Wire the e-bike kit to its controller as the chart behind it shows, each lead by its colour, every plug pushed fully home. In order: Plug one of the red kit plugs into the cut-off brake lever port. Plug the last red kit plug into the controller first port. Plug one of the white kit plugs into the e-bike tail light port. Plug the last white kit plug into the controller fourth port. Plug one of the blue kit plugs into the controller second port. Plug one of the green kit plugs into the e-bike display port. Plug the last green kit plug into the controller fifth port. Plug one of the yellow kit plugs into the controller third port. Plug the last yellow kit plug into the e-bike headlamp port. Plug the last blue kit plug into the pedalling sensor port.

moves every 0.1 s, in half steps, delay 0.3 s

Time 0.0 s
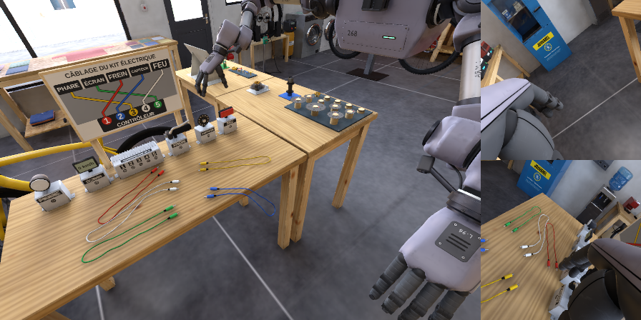C539 R467589480500600500418500442096t515488623i526605624m505606625r484606622l460602603e521516565 L561599290500600500582500558096t515512623i526395624m505394625r484394622l460398603e632586356

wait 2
Lr501511501l500502501
Lr504542494l505524507
Lr505563467l511553495
Lr504552447l512561467
Lr501524456l508540453
Lr500505478l502512465
Lr500501493l499499484
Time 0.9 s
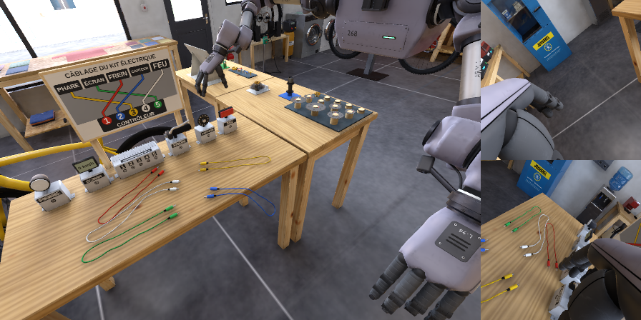C539 R467589480500600500418500442096t515488623i526605624m505606625r484606622l460602603e522516566 L561599290500600500582500558096t515512623i526395624m505394625r488436615l466423610e632586356

Lr500500495l500499494
Ll500500496
R501502503
R502506505499500502500
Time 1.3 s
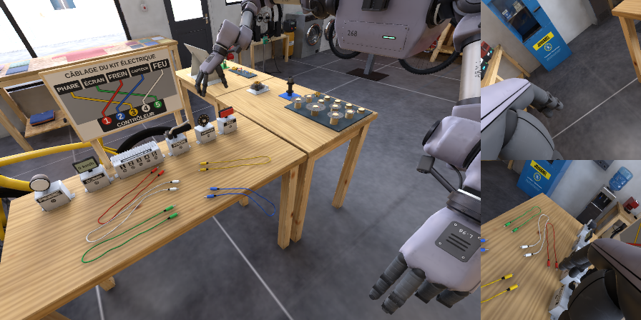C539 R467589480500600500418500442096t515488623i526605624m505606625r484606622l460602603e521516565 L561599290500600500582500558096t515512623i526395624m505394625r489461570l473463564e632586356

R502510507
R503514510500500504500
R506518513500502504500
R508522514499502504500
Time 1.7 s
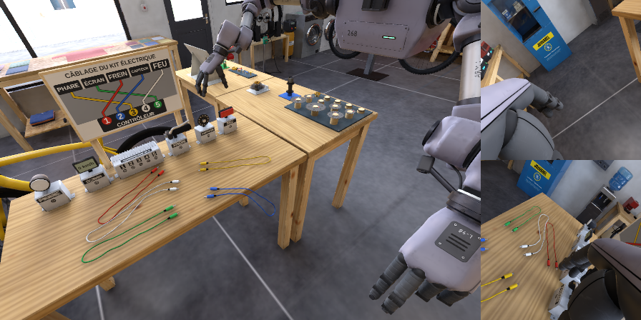C539 R468590480500600500418499442096t515488623i526605624m505606625r484606622l460602603e522518567 L561599290500600500582500558096t515512623i526395624m505394625r489460566l473463560e632586356

R510526513
R513530509500500504500e538592506
R519532507e543600499
R523534502501502503500e554608489
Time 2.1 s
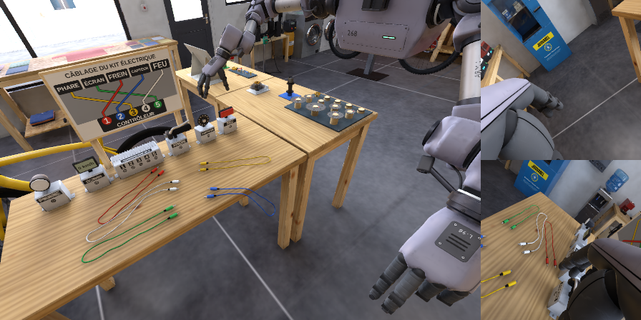C539 R468594483497600499418497443096t515488623i526605624m505606625r484606622l460602603e528532570 L561599290500600500582500558096t515512623i526395624m505394625r489460566l473463560e632586356

R524534499
R526534493
R530534488
R532532483501500498500
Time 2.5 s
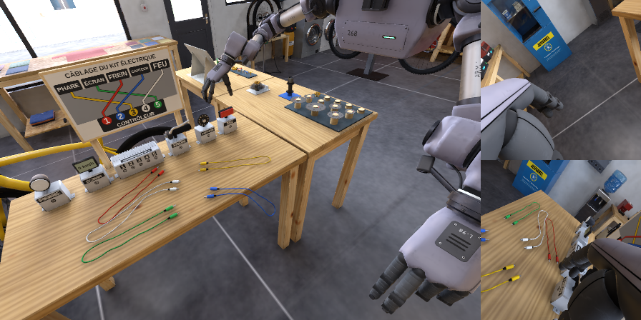C539 R472600484494600500418495443096t515488623i526605624m505606625r484606622l460602603e537553570 L561599290500600500582500558096t515512623i526395624m505394625r489460566l473463560e632586356

R534528479500500496500
R533524476500500496500
R533522476500500496500
R532520474500498496500
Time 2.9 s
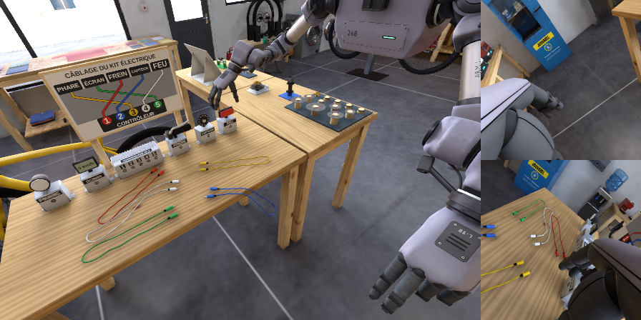C539 R479608482495600500417496444096t515488623i526605624m505606625r484606622l460602603e550577560 L561599290500600500582500558096t515512623i526395624m505394625r489460566l473463560e632586356

R526514476500498496500
R523510479500498496500
R520508482500498496500
R514506486
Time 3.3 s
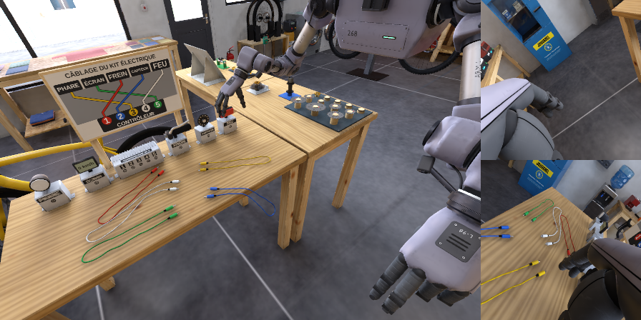C539 R486613476498600499418498443096t515488623i526605624m505606625r484606622l460602603e560592547 L561599290500600500582500558096t515512623i526395624m505394625r489460566l473463560e632586356

R507502492499500497500
R503500499
hold
hold
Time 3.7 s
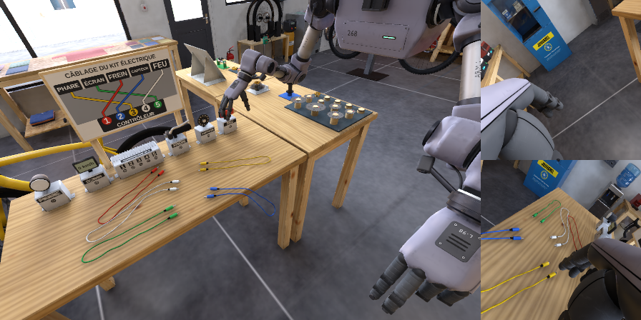C539 R491615472501600499418500442096t515488623i526605624m505606625r484606622l460602603e565598537 L561599290500600500582500558096t515512623i526395624m505394625r489460566l473463560e632586356

hold
L522512493500496500500t500497501i500503501m500503500
L546526488500492500500t500493501i499507501m500507500
L567538481502490501500t500490501i499510501m500510500
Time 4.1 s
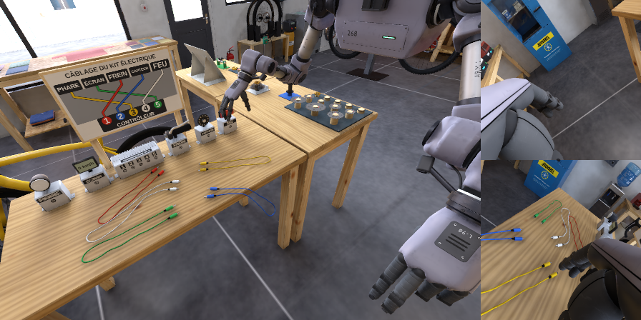C539 R491615472502600498418500442096t515488623i526605624m505606625r484606622l460602603e565598538 L561599290500600500582500558096t515512623i526395624m505394625r489460566l473463560e632586356

L583546474502486501500t500489501i499510500m500511500
L590550473500484500500t500490500i499510500m500511500
L594552474500484500500t500490500i499510500m500511500
L594552474501486503500t500489500i499510500m500511500
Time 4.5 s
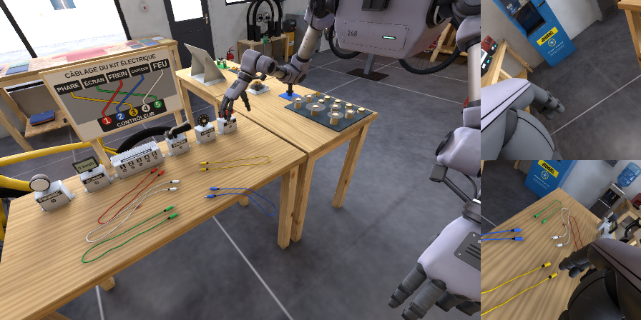C539 R491615472502600498418500442096t515488623i526605624m505606625r484606622l460602603e565598538 L569604287500600500579500562089t515506624i525402626m505400625r489460566l473463560e643586354

L590550473499486502500t500489500i499510500m500511500
L590550473500484500500t500489500i499511500m500511500
L592552473500484500500t500490500i499511500m500511500
L589550474500486500500t500491500i499511500m500511500
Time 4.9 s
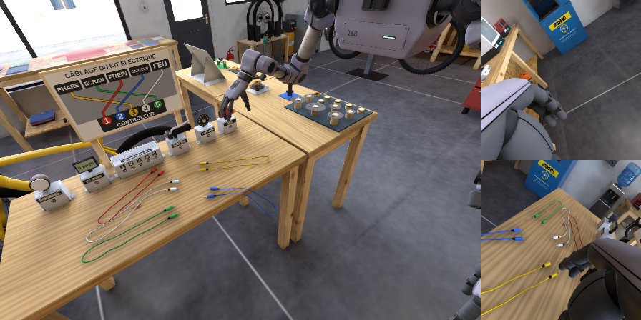C539 R491615472502600498418500442096t515488623i526605624m505606625r484606622l460602603e565598538 L590615281499600501571500570064t515493625i524415626m505414625r489460566l473463560e666581353

L587550474502486501500t500490500i499506500m500510500
L590552473502484501500t500491500i499506500m500505500
L590550473500484500500t500496500i500504500m500504500
L589550474500484500500i500502500m500501500
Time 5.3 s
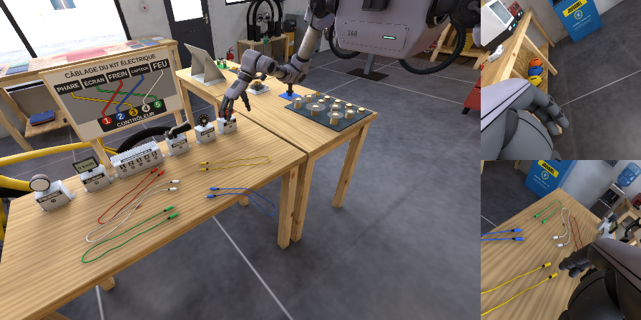C539 R491615472502600498418500442096t515488623i526605624m505606625r484606622l460602603e565598538 L609627275499600501562500578038t515481625i523428626m505428625r489460566l473463560e682572353

L589550474500484500500t500494498i500505499m500505499r500500499l500500499
L573540479498488499500t500498500i500501500m500501500l500499500
L553532484498492499500
L529518492
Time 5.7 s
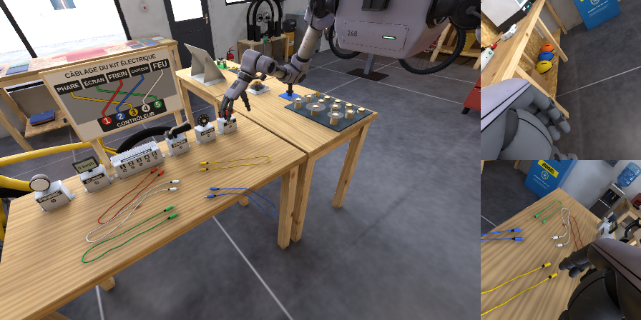C539 R491615472502600498418500442096t515488623i526605624m505606625r484606622l460602603e565598538 L629638269499600502552499585025t515474625i522434626m505434625r489460566l473463560e689567353

L510506497500498500500m500499500r500500501
Ll500501500
hold
hold
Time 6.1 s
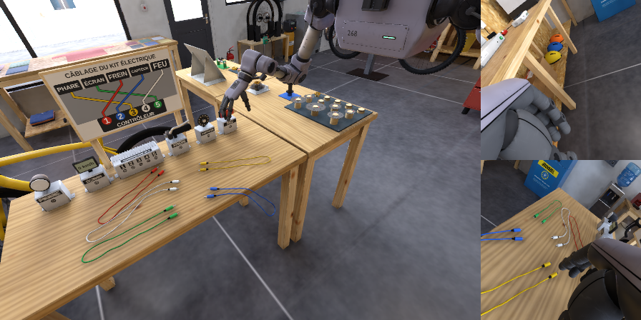C539 R491615472502600498418500442096t515488623i526605624m505606625r484606622l460602603e565598538 L642645266498600501547500588021t515472625i522435626m505435625r489460566l473462560e689568354

B500500497
B501501491
B502502484
B503502477
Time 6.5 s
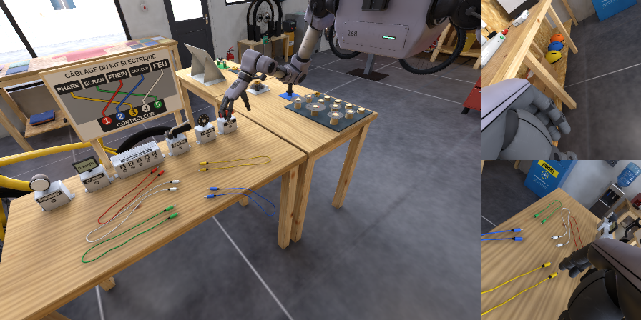C539 R491615472502600498418500443096t515488623i526605624m505606625r484606622l460602603e565598538 L641645266498600501547499589022t515472625i522435626m505435625r489460566l473463560e689568354

B504502471
B504503465
B504504459
B505504453
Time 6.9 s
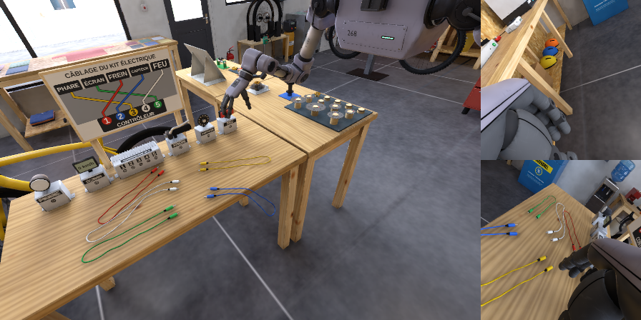C539 R491615478502600498415500447096t515488623i526605624m505606625r484606622l460602603e568598539 L630645263498600502552499586022t515472625i522435626m505435625r489460566l473463560e684568350

B506505448
B507505443
B508505439
B508506434
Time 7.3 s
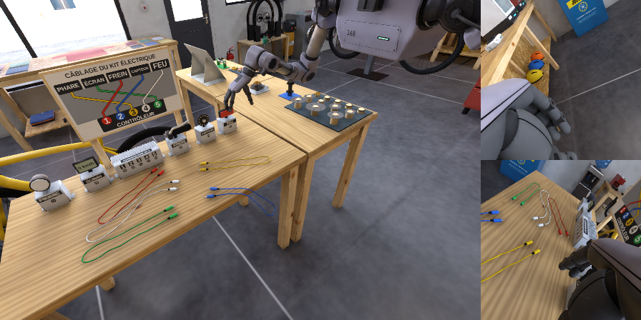C539 R494615493501600498409500459096t515488623i526605624m505606625r484606622l460602603e578598543 L603645261499600502562499578022t515472625i522435626m505435625r489460566l473463560e669568341

B508506430
B509506426
B509506424
B510507420
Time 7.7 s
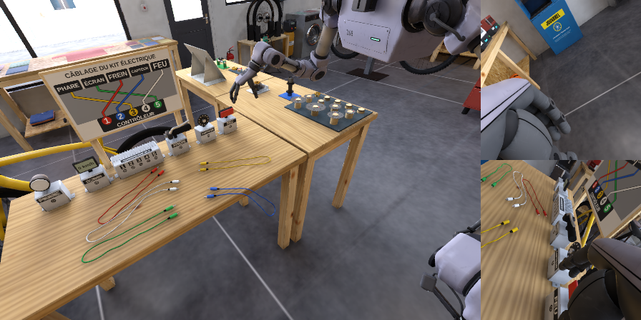C539 R500615513501600498403500477096t515488623i526605624m505606625r484606622l460602603e592598546 L562645265499600502576499565022t515472625i522435626m505435625r489460566l473463560e644568330

B510507419
B510507418
B510507416
B510507416
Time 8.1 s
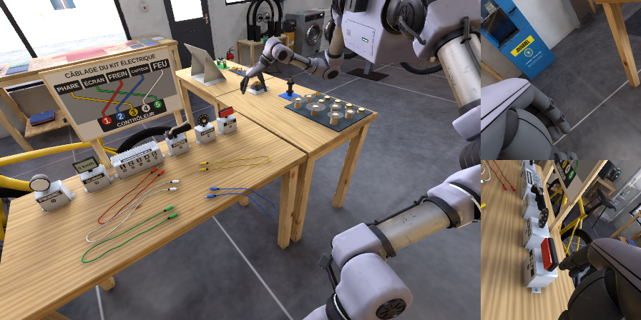C539 R514615535500600497400500501096t515488623i526605624m505606625r484606622l460602603e610598545 L516645279500600502589499545022t515472625i522435626m505435625r489460566l473463560e611568324

B510507417
B510507418
B510507418
B510507422
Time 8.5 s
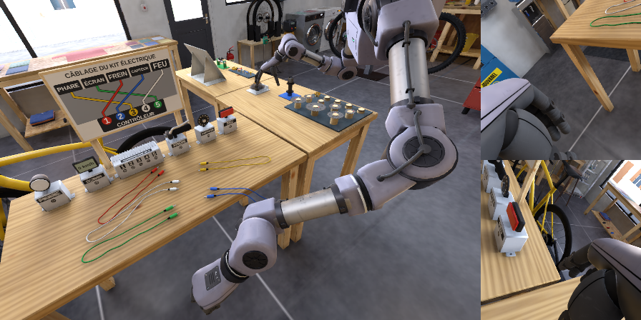C539 R533615554499600497404500526096t515488623i526605624m505606625r484606622l460602603e630598540 L470645307500600502598499521022t515472625i522435626m505435625r489460566l473463560e574568326

B509506424
B509506426
B508506430
B508506433
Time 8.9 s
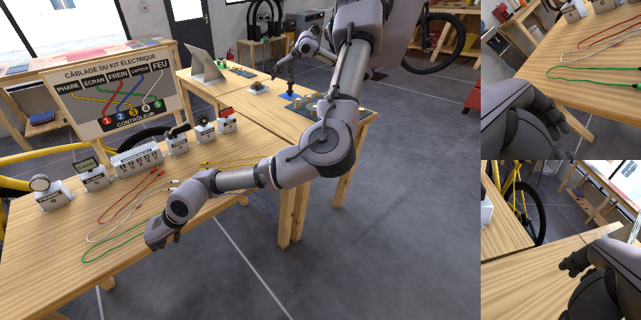C539 R557615568499600498413500549096t515488623i526605624m505606625r484606622l460602603e646598531 L435645344501600502600499496022t515472625i522435626m505435625r489460566l473463560e539568337

B508505436
B507505441
B506505447
B505504452
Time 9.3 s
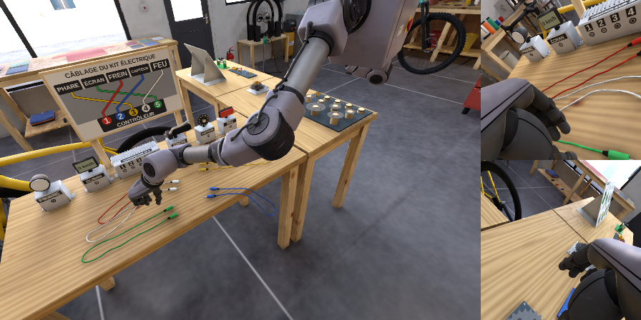C539 R579615575498600498426500567096t515488623i526605624m505606625r484606622l460602603e659598519 L412645382501600502597499474022t515472625i522435626m505435625r489460566l473463560e512568353

B505504457
B505503464
B504503469
B503502476
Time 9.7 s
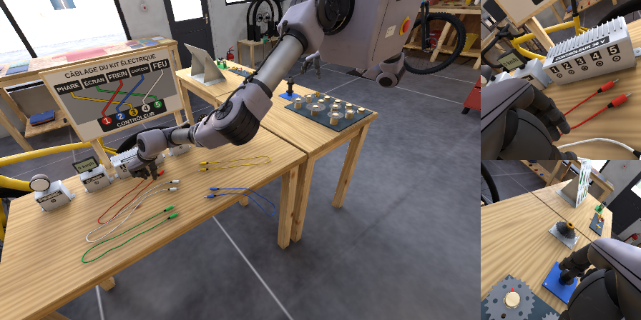C539 R597615577498600498437500578096t515488623i526605624m505606625r484606622l460602603e667598508 L401645413501600502591499459022t515472625i522435626m505435625r489460566l473463560e494568370

B502502482
B501501488
hold
hold
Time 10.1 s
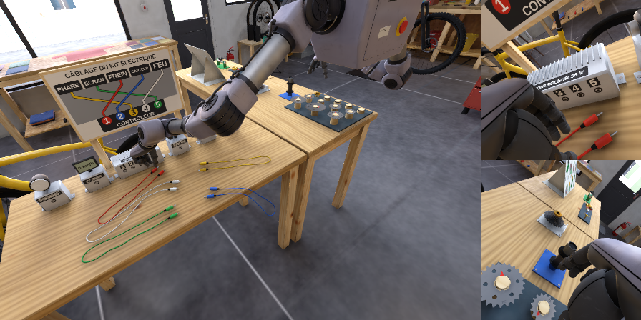C539 R606615577498600498444500583096t515488623i526605624m505606625r484606622l460602603e670598502 L397645431502600501587499452022t515472625i522435626m505435625r489460566l473463560e485568380

hold
hold
hold
L500524504500498500500
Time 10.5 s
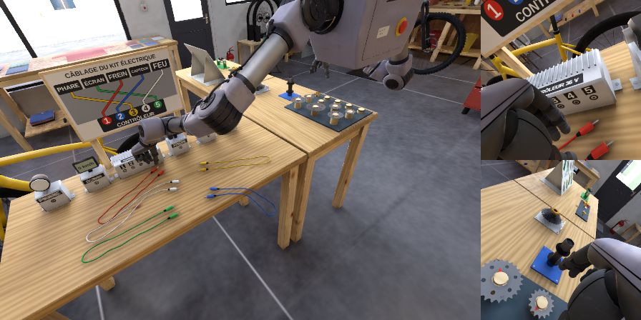C539 R608615577498600498445500584096t515488623i526605624m505606625r484606622l460602603e671598500 L396645434502600502587499450022t515472625i522435626m505435625r489460566l473463560e483568383

L501550509
L504566512500496500500
L503568510
L502556507
L501538503
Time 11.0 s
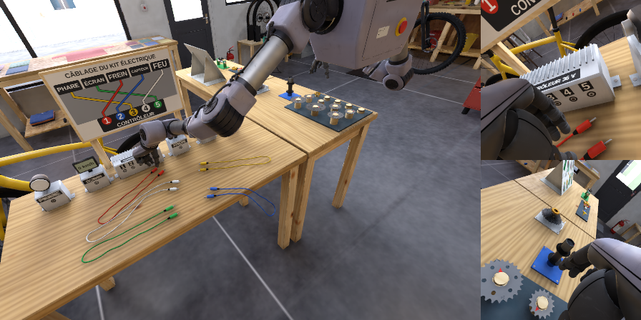C539 R608615577498600498445500584096t515488623i526605624m505606625r484606622l460602603e671598500 L396650434502600502587499451022t515472625i522435626m505435625r489460566l473463560e485573387

L500522500
hold
hold
hold
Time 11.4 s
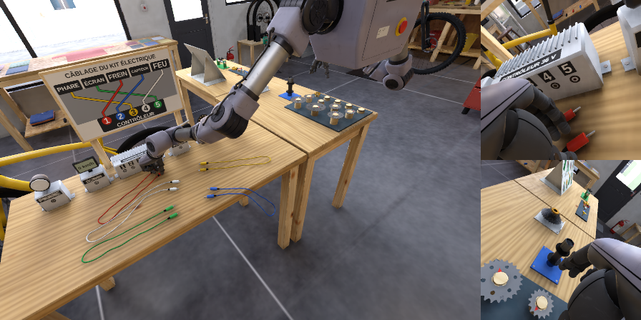C539 R608615577498600499446500584096t515488623i526605624m505606625r484606622l460602603e671598500 L397662436502600502588499452022t515472625i522435626m505435625r489460566l473463560e487581397

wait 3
L499498497
hold
L500500500
hold
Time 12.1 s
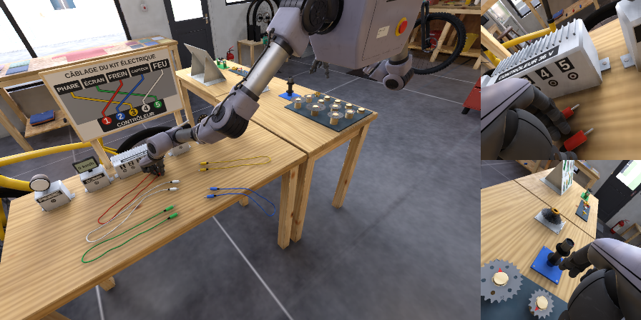C539 R608615577498600498445500584096t515488623i526605624m505606625r484606622l460602603e671598500 L397663436501600501588499452022t515472625i522435626m505435625r489460566l473463560e487582398

hold
L500504500
L500508500
L500510500
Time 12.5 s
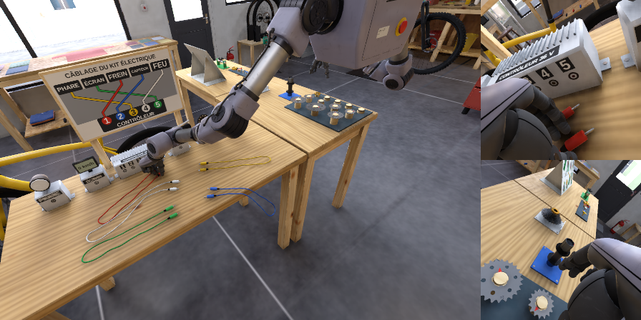C539 R608615577498600498445500584096t515488623i526605624m505606625r484606622l460602603e671598500 L397663436501600501588499452022t515472625i522435626m505435625r489460566l473463560e487582398

L500510500
L500500500
hold
hold
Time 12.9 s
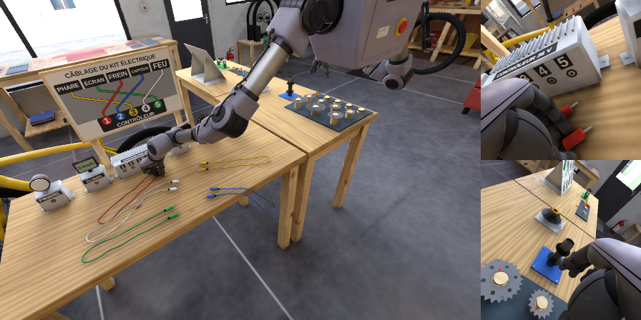C539 R608615577498600498445500584096t515488623i526605624m505606625r484606622l460602603e671598500 L397665436501600502588500452022t515472625i522435626m505435625r489460566l473463560e487582399

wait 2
Li500500499
hold
L500502500500498500500t499499499
L501504498i500499500
L503506499
hold
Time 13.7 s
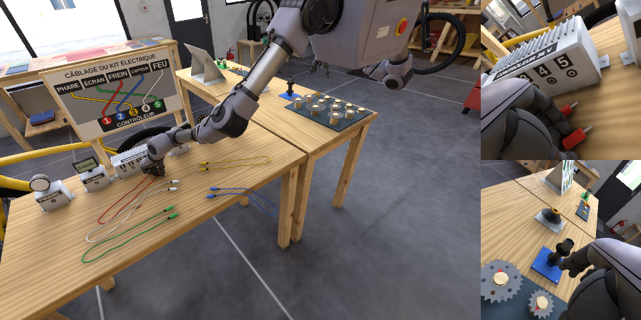C539 R608615577498600498445500584096t515488623i526605624m505606625r484606622l460602603e671598500 L397665436501600501588499452022t515472625i522435625m505435625r489460566l473463560e487582399

Lt500499500
Lt501494499i500502500m500503499r500500498l500500499
Lt501488497i500505499m500505498r500500497l500500497
L503504499t502486497i500506499m500506498
L503502499r500500497
Lt500496499m500503500r500500497l500500498
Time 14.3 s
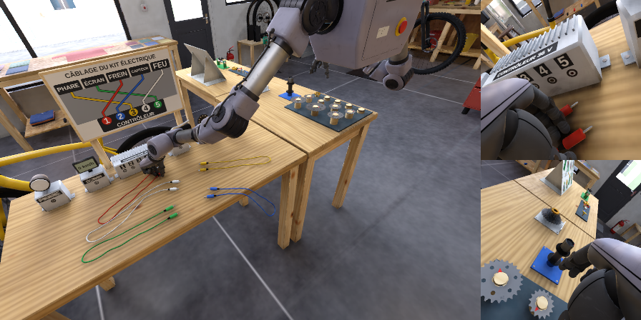C539 R608615577498600498445500584096t515488623i526605624m505606625r484606622l460602603e671598500 L397665436501600501588500453022t515471624i522435625m505435625r489460566l473463559e487583399

Lt500498500i500504499l500500498
Li500505499r500500497l500500498
L500504500t500496499m500503499l500500498
Lr500499497l500499498
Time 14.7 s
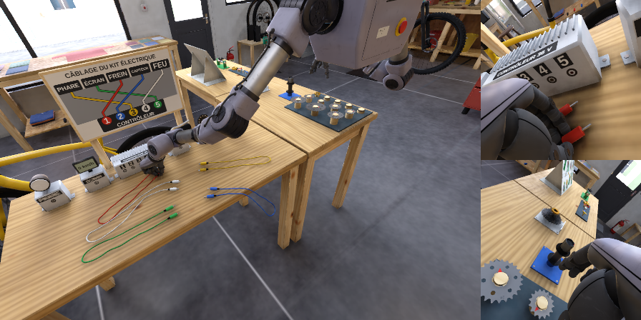C539 R608615577498600498445500584096t515488623i526605624m505606625r484606622l460602603e671598500 L397665436501600502588500453007t516461622i522437625m505440623r489460562l473463556e487583399

Lt501494498m500502500r500499497l500499498
L503504499m500502500l500499498
Lr500499498
Li500503499l500499499
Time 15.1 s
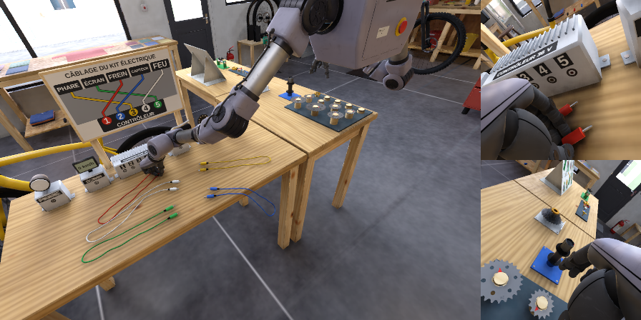C539 R608615577498600498445500584096t515488623i526605624m505606625r484606622l460602603e671598500 L397665436501600502588500453007t515463623i522440624m505442623r489460559l473462554e487583399

L503502499
L503500499r500499499l500499499
hold
L500500500
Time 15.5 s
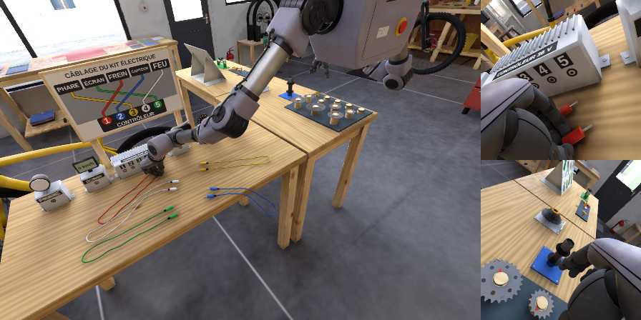C539 R608615577498600498445500584096t515488623i526605624m505606625r484606622l460602603e671598500 L397665436501600502588500453007t516462623i522439624m505442624r488458556l473461552e487583399

L500500500501500498500
hold
hold
hold
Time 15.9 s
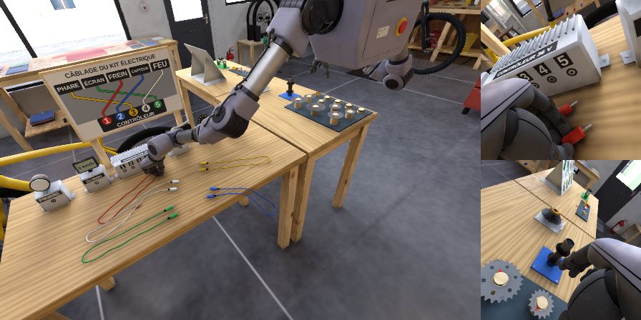C539 R608615577498600498445500584096t515488623i526605624m505606625r484606622l460602603e671598500 L397665436502600502588499453007t516462623i522439624m505442624r488457555l472460551e487583399

hold
hold
L501502503
hold
hold
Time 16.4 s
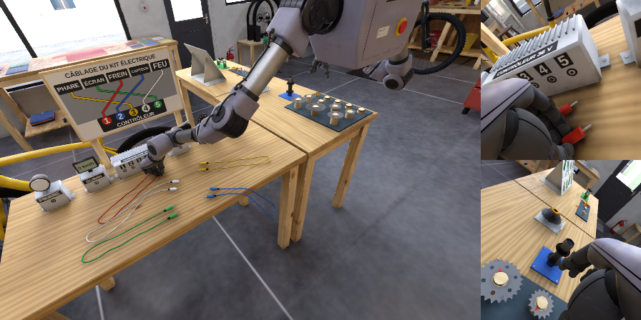C539 R608615577498600498445500584096t515488623i526605624m505606625r484606622l460602603e671598500 L397665436502600502588499453007t516462623i522439624m505442624r488457555l472460551e487582399

hold
hold
hold
hold
hold
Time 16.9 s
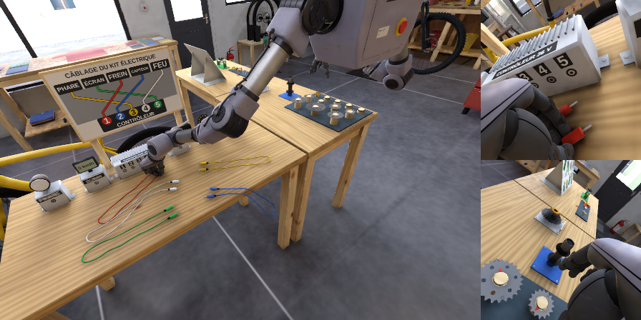C539 R608615577498600498445500584096t515488623i526605624m505606625r484606622l460602603e671598500 L397665436502600502588499453007t516462623i522439624m505442624r488457555l472460551e487583399

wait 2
L507480503500494500500
L517460506500484500500
L535460509500472500500
L554466516500458500500
L563476520500452500500
L560484521500450500500
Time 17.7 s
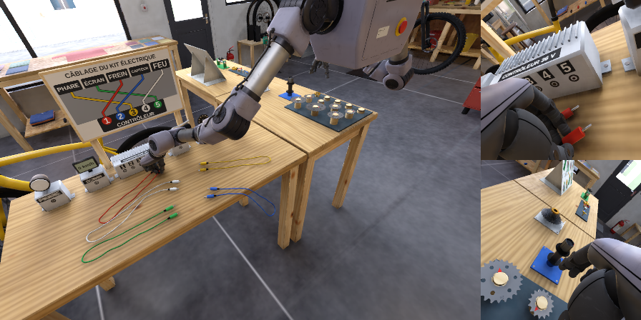C539 R608615577498600498445500584096t515488623i526605624m505606625r484606622l460602603e671598500 L399661436502600502591499458007t516462623i522439624m505442624r488457555l472460551e489582394

L560486521500450500500i500504499m500503499l500499500
L560486521500450500500
L559488519500452500500
L559486520500452500500
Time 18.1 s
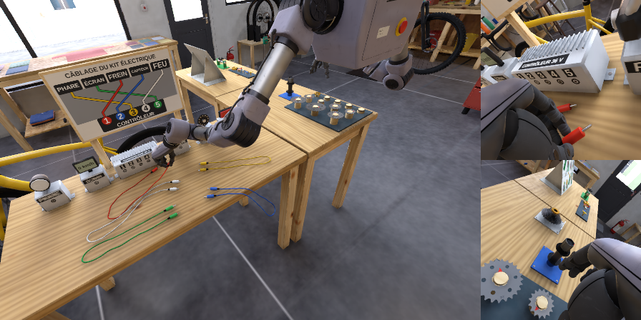C539 R608615577498600498445500584096t515488623i526605624m505606625r484606622l460602603e671598500 L411655440501600502600499491007t516462623i522439624m505442624r488457555l472460551e496583387

L560486521499450497500
L559488520499452497500
L551490518498460499500
L538494513499470497500
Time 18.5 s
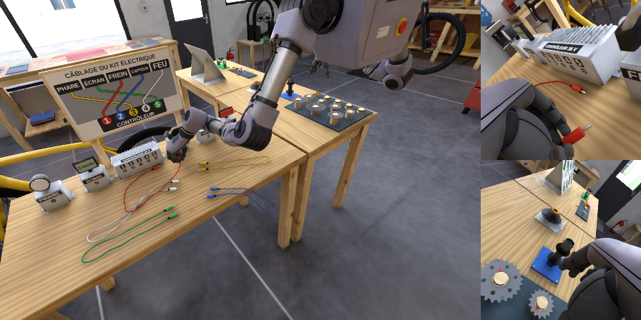C539 R608615577498600498445500584096t515488623i526605624m505606625r484606622l460602603e671598500 L424651444499600503596500528007t516462623i522439624m505442624r488457555l472460551e505591390

L519496507499484497500
L506498502
hold
hold
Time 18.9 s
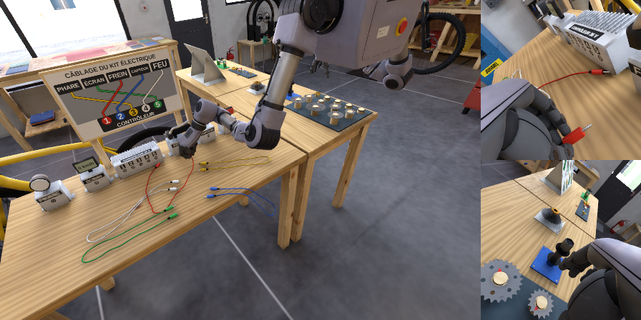C539 R608615577498600498446500584096t515488623i526605624m505606625r484606622l460602603e671598500 L435649448499600503583499555007t516462623i522439624m505442624r488457555l472460551e512597399

L488510515499502497500
L475520531499504497500
L466524543498506499500
L463528546496506499500
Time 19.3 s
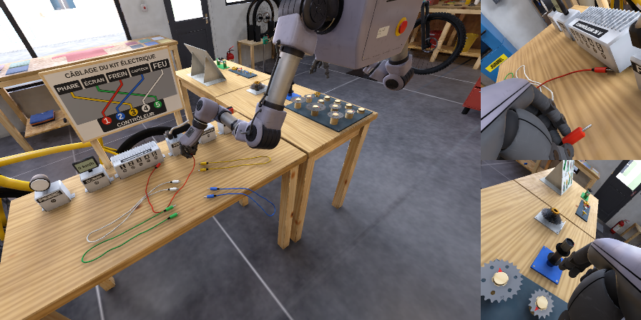C539 R608615577498600498445500584096t515488623i526605624m505606625r484606622l460602603e671598500 L435649448500600502582499557007t516462623i522439624m505442624r488457555l472460551e512598400

L462524550
L463516550
L472508540
L481504527
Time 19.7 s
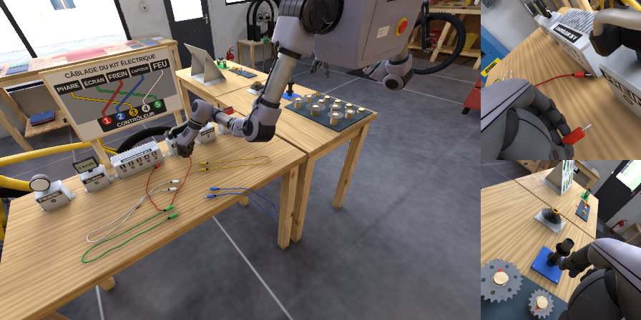C539 R608615577498600498446500584096t515488623i526605624m505606625r484606622l460602603e671598500 L428655457502600500584499554007t516462623i522439624m505442624r488457555l472460551e510600413

L488502515
L492500510
L495500509
L495500509
